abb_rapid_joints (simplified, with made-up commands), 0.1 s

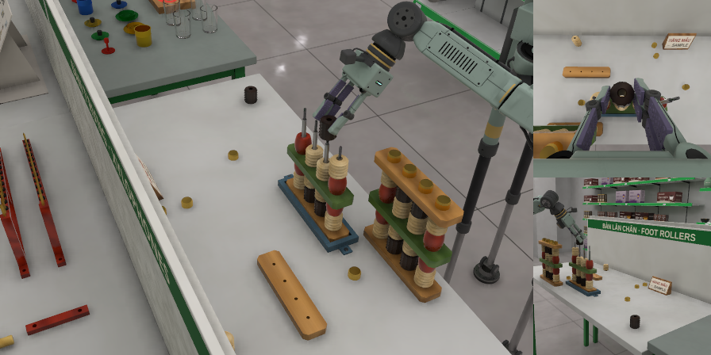R joints -44 106 62 114 -81 -89 118, 745 -143 286, 63 -13 -77, -20 -98 0, 37. Torso joints 618. Base. Camera 1487 627 1021, -46 -61 -64, -80 60 0
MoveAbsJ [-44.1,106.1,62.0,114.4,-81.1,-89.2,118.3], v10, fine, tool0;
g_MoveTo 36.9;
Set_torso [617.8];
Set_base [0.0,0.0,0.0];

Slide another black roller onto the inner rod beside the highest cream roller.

MoveAbsJ [-45.0,104.4,65.0,117.4,-78.7,-87.0,116.5], v200, fine, tool0;
g_MoveTo 0.0;
Set_base [0.1,0.0,0.0];
